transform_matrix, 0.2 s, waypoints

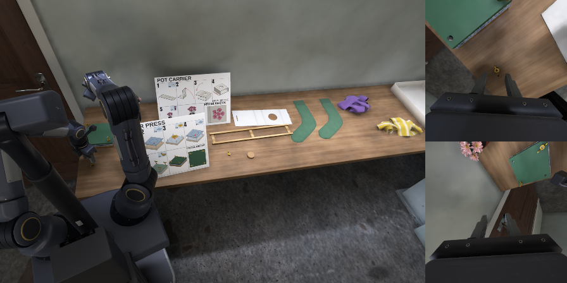R 570 -157 342, 67 11 -73, -59 68 -44, 40. L 429 -31 58, 0 0 -100, -84 -54 0, 40. Base. Camera -431 -160 1172, 50 -34 -79, -46 -88 9
right matrix: -0.448 -0.589 0.673 0.570 -0.729 0.677 0.107 -0.157 -0.518 -0.443 -0.732 0.342; gripper: 0.040
left matrix: 0.543 -0.840 0.002 0.429 -0.840 -0.543 0.001 -0.031 0.000 -0.002 -1.000 0.058; gripper: 0.040
base: 0.000 0.000 0.000

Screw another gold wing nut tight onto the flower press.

right matrix: -0.448 -0.588 0.673 0.571 -0.729 0.676 0.107 -0.157 -0.518 -0.443 -0.732 0.342
left matrix: 0.545 -0.838 0.002 0.429 -0.838 -0.545 0.000 -0.031 0.001 -0.001 -1.000 0.049; gripper: 0.030
base: 0.000 0.000 0.001
